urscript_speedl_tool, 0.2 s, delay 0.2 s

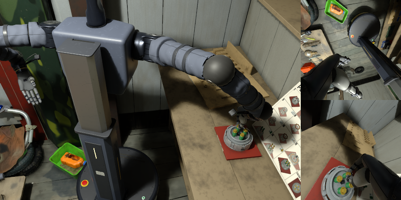R 396 901 791, 0 100 0, -2 0 100, 1, tips 15 35 124, 16 57 125, 7 45 63, -10 42 56, -22 42 51. L -582 886 993, 59 9 -80, 10 -99 -4, 96, tips 15 12 123, 21 -106 124, 4 -106 125, -13 -107 122, -28 -104 102. Base. Camera 1798, 0 69 73, 100 1 0

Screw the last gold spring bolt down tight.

speedl(in_tool([0.001, -0.001, 0.003, -0.01, 0.00, -0.93]), a=5) # right
rq_move(248) # right
set_thumb([-0.010, -0.040, 0.010]) # right
set_index([-0.005, 0.037, 0.010]) # right
set_middle([0.000, 0.000, 0.000]) # right
set_ring([0.000, 0.000, 0.000]) # right
set_little([0.000, 0.000, 0.000]) # right
speedl(in_tool([0.000, 0.000, 0.000, 0.00, 0.00, 0.00]), a=5) # left
rq_move(0) # left
set_thumb([0.000, 0.000, 0.000]) # left
set_index([0.000, 0.000, 0.000]) # left
set_middle([0.000, 0.000, 0.000]) # left
set_ring([0.000, 0.000, 0.000]) # left
set_little([0.000, 0.000, 0.000]) # left
set_base([0.000, 0.000, 0.00])
